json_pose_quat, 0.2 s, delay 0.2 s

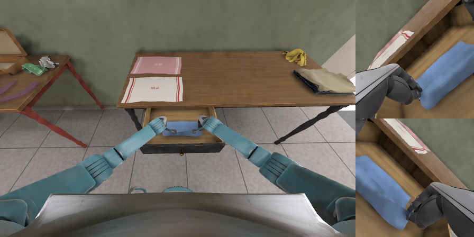R 522 -148 730, 1 0 -100, 100 3 1, 0, tips 15 31 124, 21 45 124, 4 43 124. L 515 87 731, 0 0 -100, -100 -3 0, 0, tips 13 -42 123, 22 -47 125, 5 -43 123. Base. Head 0 55. Camera 124 0 1400, 57 0 -82, 0 -100 0
{"right": {"position": [0.522, -0.148, 0.730], "rotation": [0.004, 0.698, 0.716, 0.003], "gripper": 0.000, "thumb": [0.015, 0.031, 0.124], "index": [0.021, 0.045, 0.124], "middle": [0.004, 0.043, 0.124]}, "left": {"position": [0.515, 0.087, 0.731], "rotation": [0.001, -0.718, 0.696, -0.002], "gripper": 0.000, "thumb": [0.013, -0.042, 0.123], "index": [0.022, -0.047, 0.125], "middle": [0.005, -0.043, 0.123]}, "base": [0.000, 0.000, 0.000], "head": [-0.001, 0.960]}

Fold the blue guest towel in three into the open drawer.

{"right": {"position": [0.513, -0.148, 0.721], "rotation": [-0.010, 0.698, 0.716, -0.010], "thumb": [0.019, 0.067, 0.107], "index": [0.018, 0.023, 0.111], "middle": [0.006, 0.034, 0.118]}, "left": {"position": [0.506, 0.088, 0.720], "rotation": [-0.012, -0.718, 0.696, 0.011], "thumb": [0.019, -0.074, 0.105], "index": [0.017, -0.023, 0.110], "middle": [0.005, -0.035, 0.118]}}
